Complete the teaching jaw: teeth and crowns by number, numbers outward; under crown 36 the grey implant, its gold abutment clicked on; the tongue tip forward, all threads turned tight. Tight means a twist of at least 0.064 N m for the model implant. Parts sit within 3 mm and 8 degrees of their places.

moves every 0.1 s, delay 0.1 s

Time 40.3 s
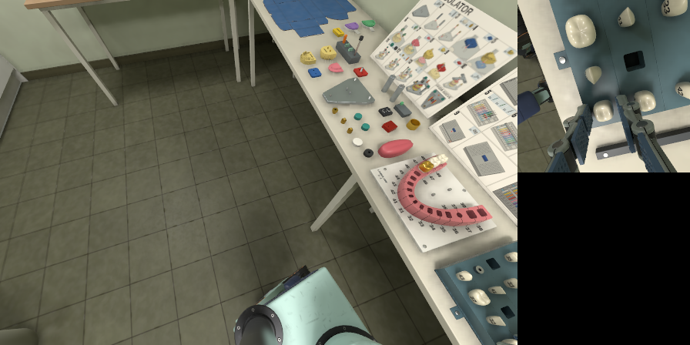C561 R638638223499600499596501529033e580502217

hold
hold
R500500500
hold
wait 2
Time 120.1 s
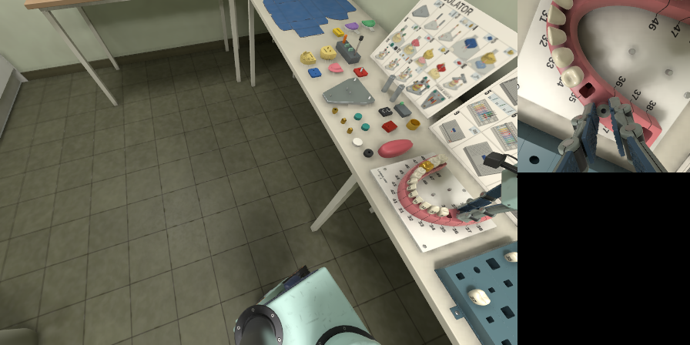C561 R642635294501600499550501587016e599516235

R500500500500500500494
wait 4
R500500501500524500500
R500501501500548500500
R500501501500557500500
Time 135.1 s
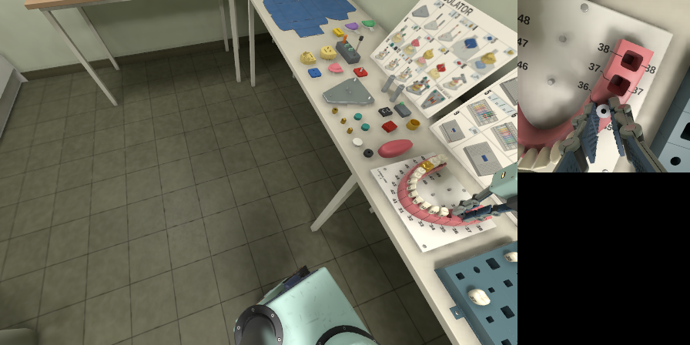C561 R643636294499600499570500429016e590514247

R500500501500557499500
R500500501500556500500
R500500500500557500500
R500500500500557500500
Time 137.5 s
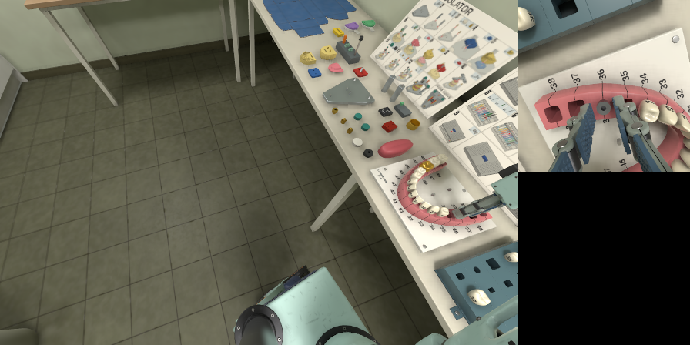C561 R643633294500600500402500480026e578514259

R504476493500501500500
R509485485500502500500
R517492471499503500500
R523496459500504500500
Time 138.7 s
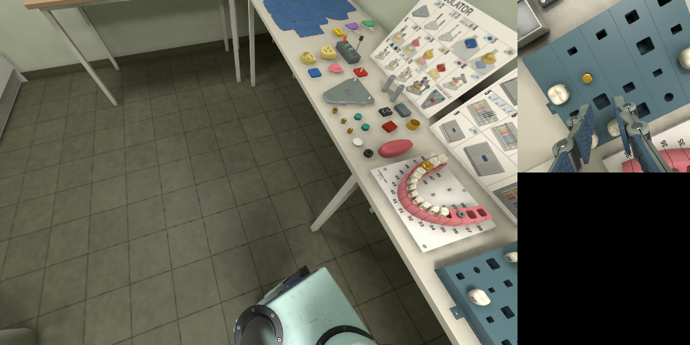C561 R667625250499600500400499495026e590513244

R505510491
hold
R500500500
hold
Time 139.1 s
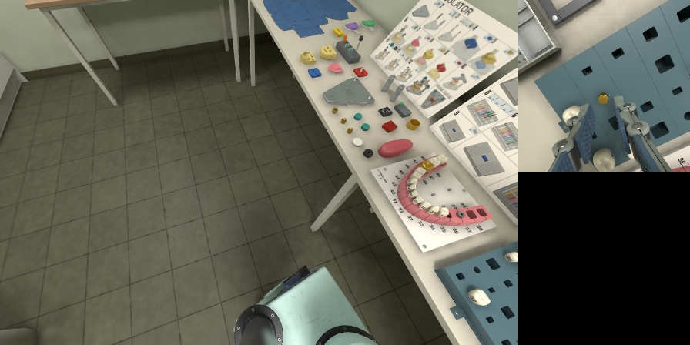C561 R670629245500600500400500497026e594515243

R500501500
R500512500500501500500
R500522500
R500523500
R500517500
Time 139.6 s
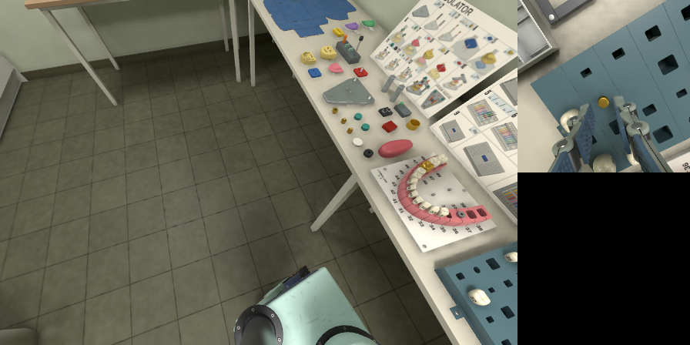C561 R670634244500600500400500498026e596517244

R500510500
R500506500500500500474
hold
hold
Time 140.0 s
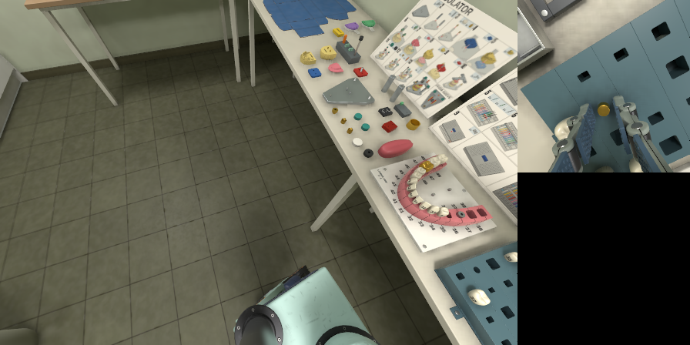C561 R670639244500600500400500498024e598519245

hold
hold
hold
hold
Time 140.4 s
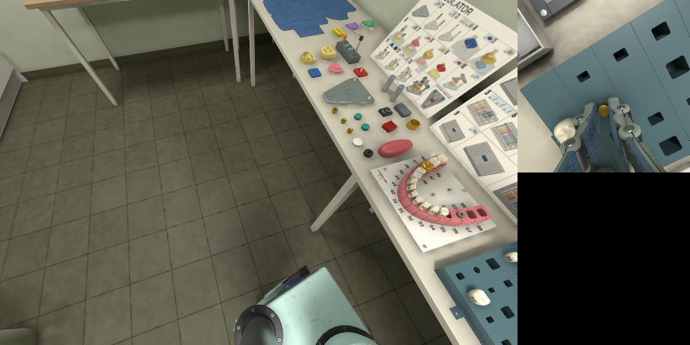C561 R670639244500600500400500498014e598519245

hold
R500494500
R500487500
R500480500
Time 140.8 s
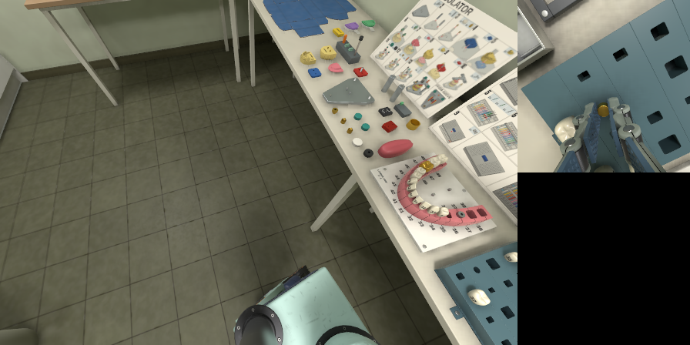C561 R670637244500600500400500498014e598518245

R500476501500499500500
R497472507500497500500
R491471515499494500500
R483478529499488500500
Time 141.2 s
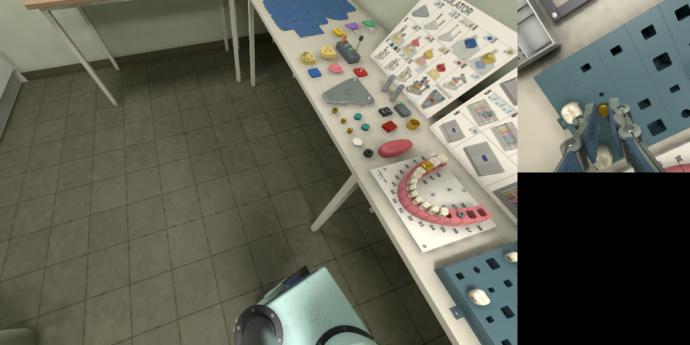C561 R669626247500600500400500494014e593515243

R476489541500483501500
R473496549500480501500
R472499550500480500500
R471502551500480500500
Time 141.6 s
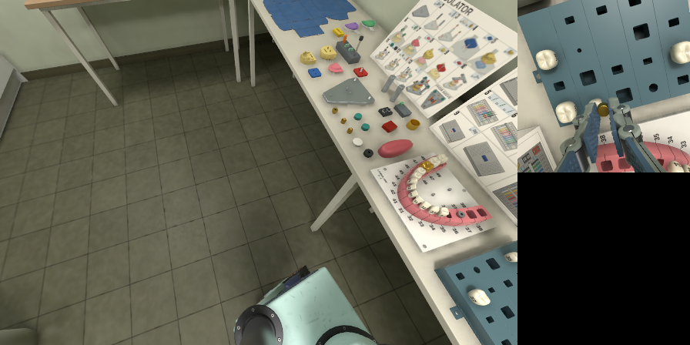C561 R659622264500600499405500469014e585510246

R471504551501479501500
R472507549501480501500
R475510545500481500500
R481514534500486500500
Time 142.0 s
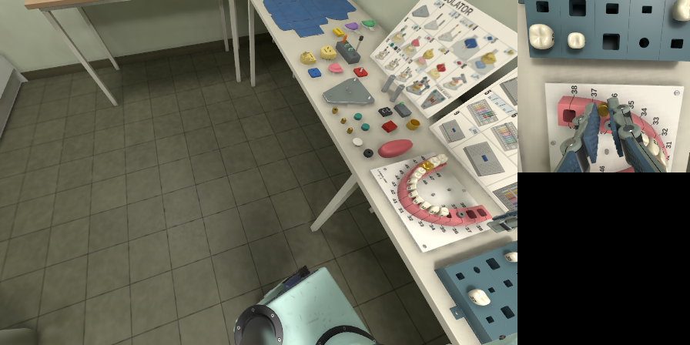C561 R647624286500600499418500442014e579510251

R488516522501491500500
R495511510
hold
R500499500500500500500
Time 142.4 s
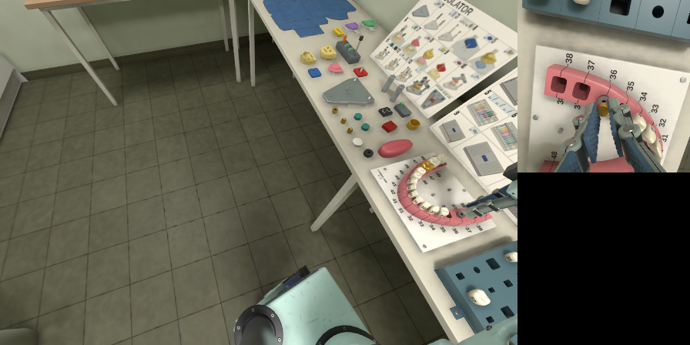C561 R642629294500600500426500433014e579512255

hold
R500501500
R500505499
R500509499
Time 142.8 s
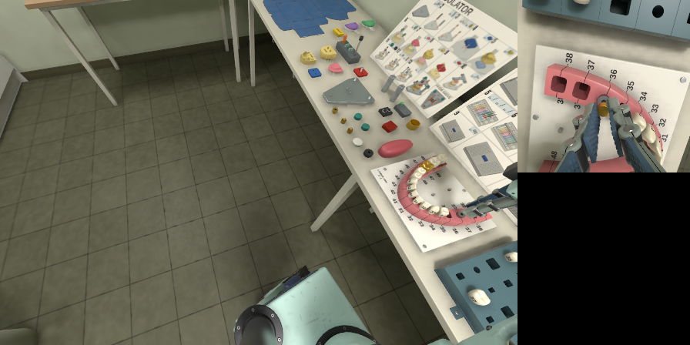C561 R642629294500600499426500433014e579512255

R500509499
R500508499
hold
hold
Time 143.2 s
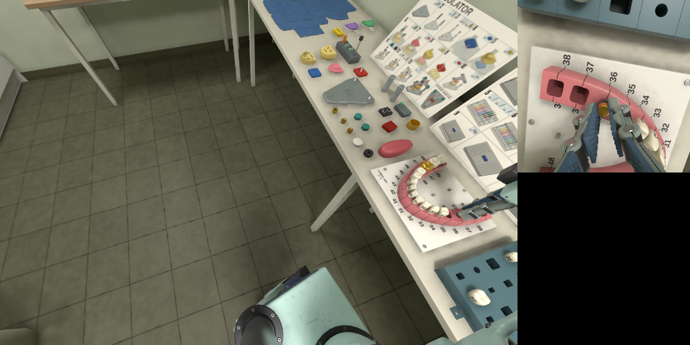C561 R643633294500600500426500433014e580513256

hold
hold
hold
hold
R500501499
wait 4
R500502499
R500502500
R500503500
hold
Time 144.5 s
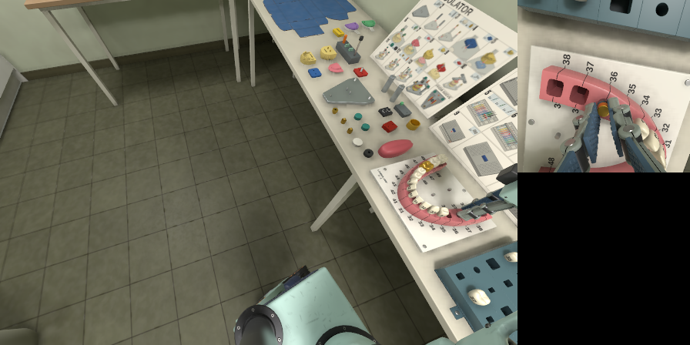C561 R643633294500600500426500433014e580513256

hold
R500500500
R500501500
hold
R500502500
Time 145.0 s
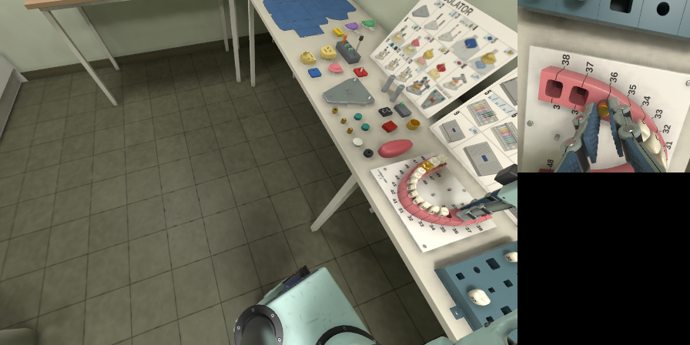C561 R643634294500600499426500433014e581514256

hold
R500503500
R500503500499500500500
R500502500
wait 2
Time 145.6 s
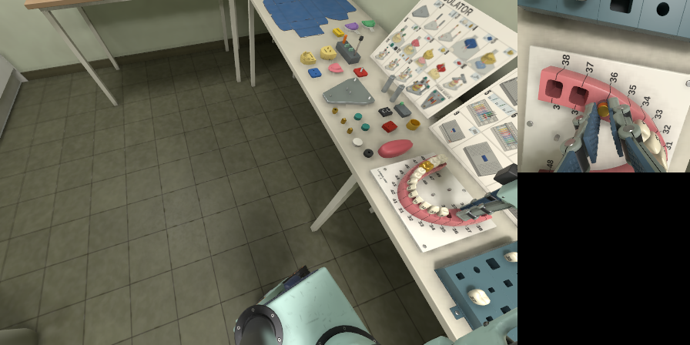C561 R643634294500600499426499433014e581514257

hold
R500501500
hold
R501502499
R500502499
R499501500
hold
R499502500
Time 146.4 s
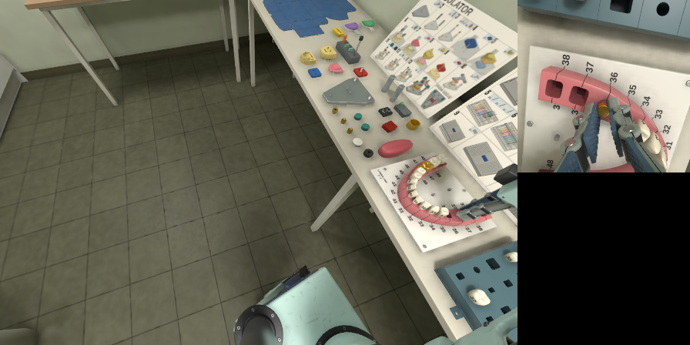C561 R642634294500600499426500433014e580514257

hold
R500502501
R500502502
R501502501
hold
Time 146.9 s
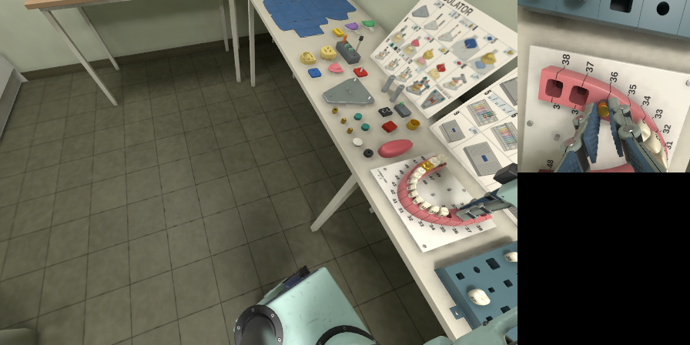C561 R643634294500600498426499433014e581514257

R502501500
R502501499
R502502498
hold
R501501498
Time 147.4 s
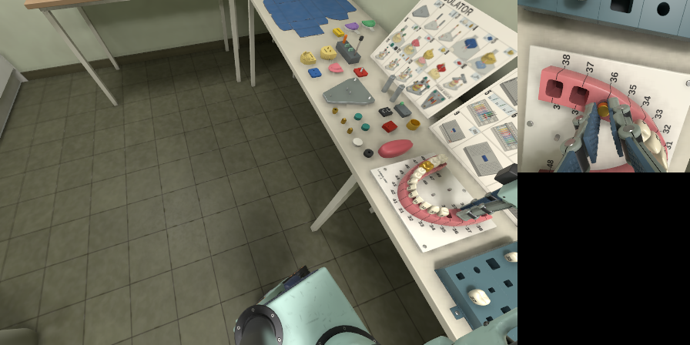C561 R643634294500600499426499433014e581514257

R501501497
R500502496
hold
R499501496
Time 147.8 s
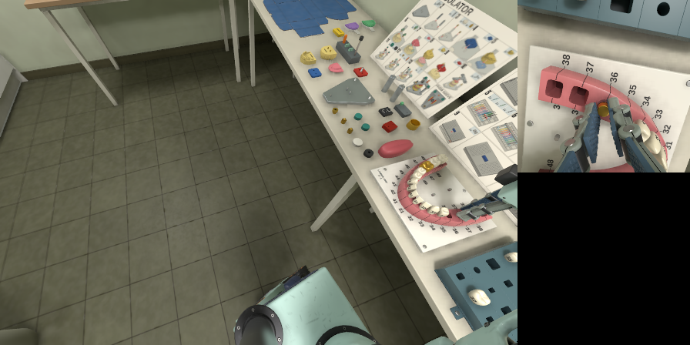C561 R643634293500600499426500433014e581513256

R499502497
R499502498
R499502499
R500502500
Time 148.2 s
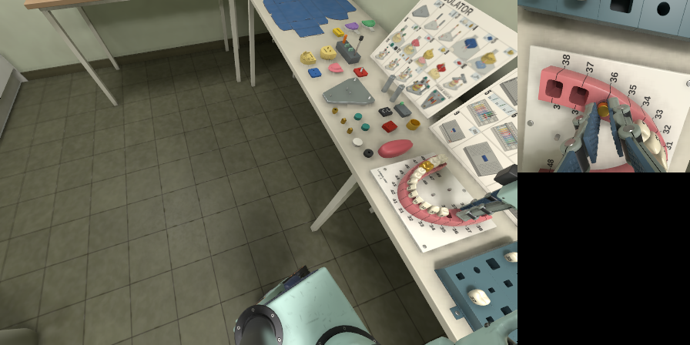C561 R642634293501600499426500433014e580513256

R500502501
hold
R500502501
hold
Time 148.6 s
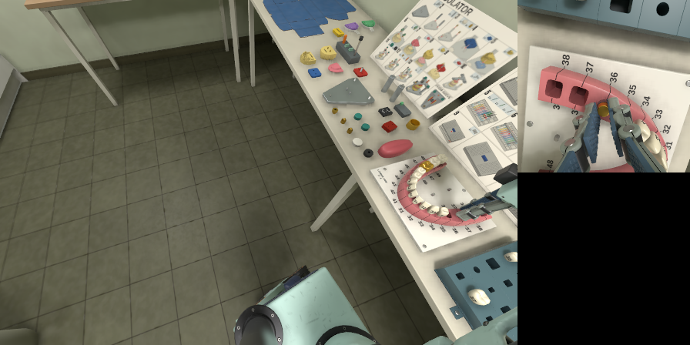C561 R643634294500600499426499433014e581514257

hold
R500501501
hold
R499502502
hold
R500501503
R500502504
R500502504500500500500
R500501505
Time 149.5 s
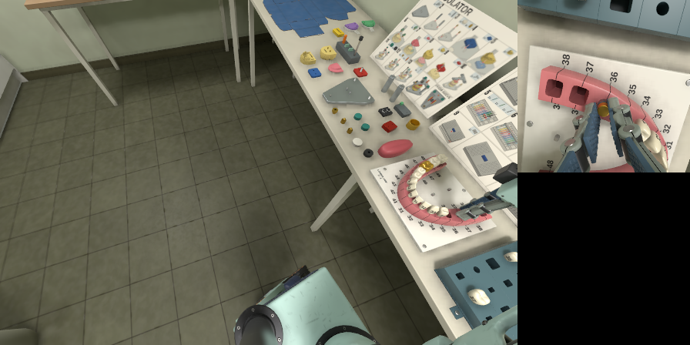C561 R643634294500600498426499433014e581514258

R500500500
hold
hold
hold
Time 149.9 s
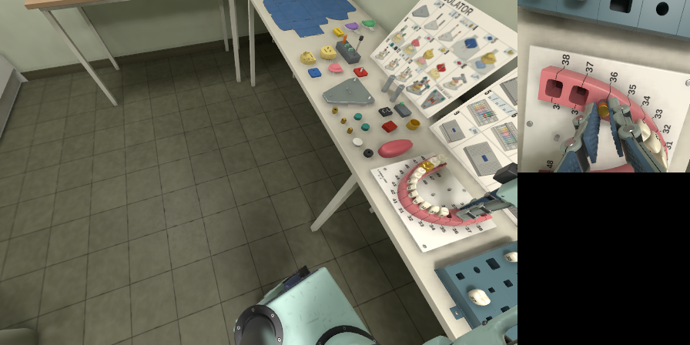C561 R642634294500600498426499433014e580514257

hold
R500503501
R500506501
R500509501
R500511501
R500513501
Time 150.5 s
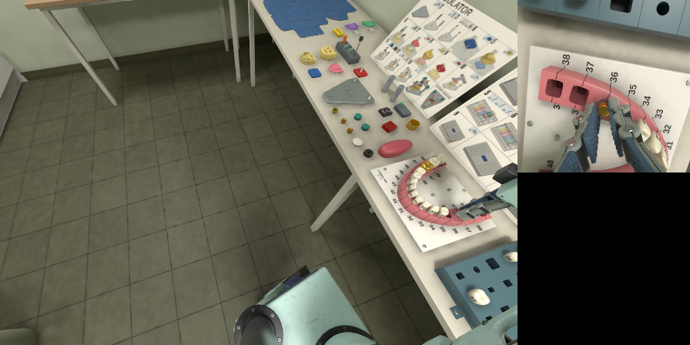C561 R643634294501600498426499433014e581514258

R500515501
R500515501
hold
hold
R500510501
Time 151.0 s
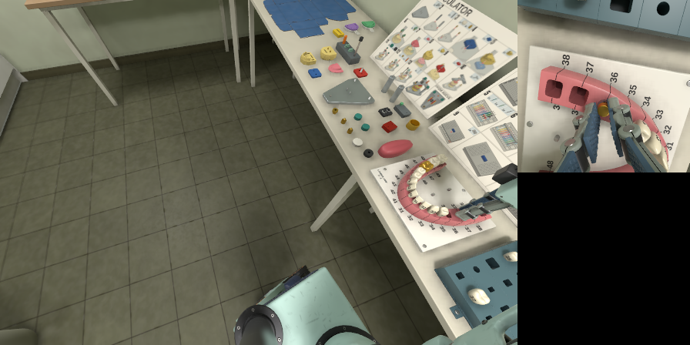C561 R643634294501600498426500433014e582514258

R500505501
R500502501
R500499501
hold
